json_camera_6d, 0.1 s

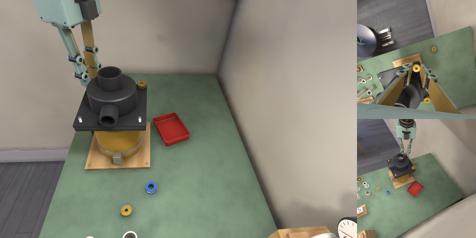R -260 -125 594, -6 72 69, 34 -63 70, 26. Camera 581, 9 -71 -70
{"arm": {"position": [-0.260, -0.125, 0.594], "rotation": [-0.939, -0.276, 0.203, 0.337, -0.635, 0.696], "gripper": 0.026}}

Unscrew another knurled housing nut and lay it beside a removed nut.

{"arm": {"position": [-0.259, -0.127, 0.591], "rotation": [-0.998, -0.034, -0.056, -0.018, -0.687, 0.727], "gripper": 0.000}}
